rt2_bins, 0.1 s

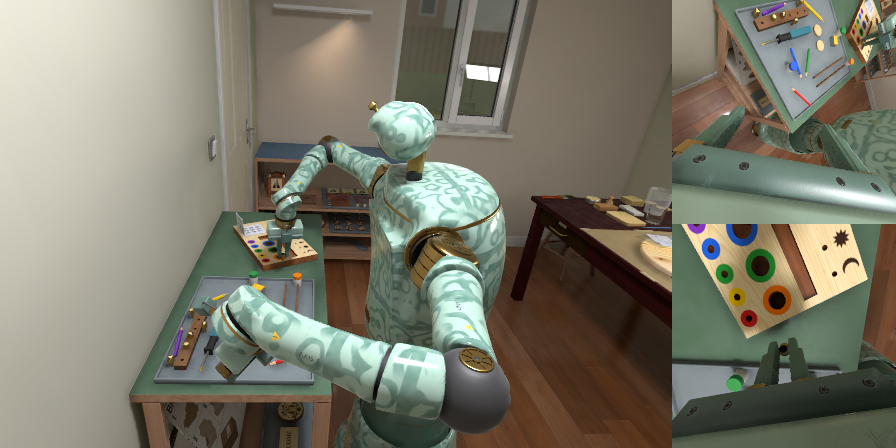R 386 -327 77, 5 -20 -98, -98 -19 -1, 14. L 425 297 220, 2 -61 -80, -68 -59 43, 105. Base. Camera 367 873 735, -11 -90 -41, -99 10 6

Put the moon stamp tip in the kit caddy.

0 117 113 128 128 128 117 226 128 128 128 128 128 128 11 128 128 128
